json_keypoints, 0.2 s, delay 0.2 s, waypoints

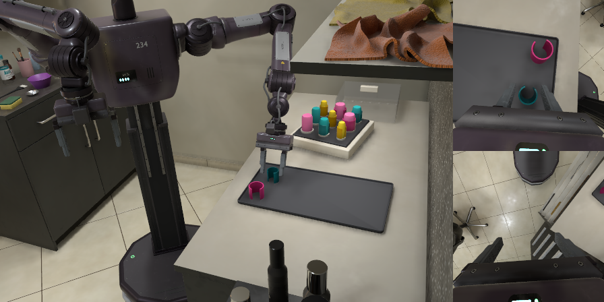R 539 -133 328, 0 0 -100, 0 100 0, 110. L 389 364 47, 31 -24 -92, -60 -80 0, 53. Base. Camera 1476 4 780, -85 17 -49, 24 97 -9
{"right": {"points": [539.6, -133.0, 448.2, 539.4, -198.2, 328.3, 539.4, -68.2, 328.0]}, "left": {"points": [352.4, 392.8, 157.4, 367.6, 335.1, 47.2, 411.4, 392.9, 46.8]}, "base": [0.0, 0.0, 0.000]}

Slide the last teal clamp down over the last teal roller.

{"right": {"points": [539.4, -133.4, 448.1, 539.4, -198.5, 328.1, 539.4, -68.5, 328.0]}, "left": {"points": [351.1, 392.8, 144.0, 367.7, 335.3, 33.8, 411.1, 393.3, 34.0]}, "base": [0.0, 0.1, 0.000]}
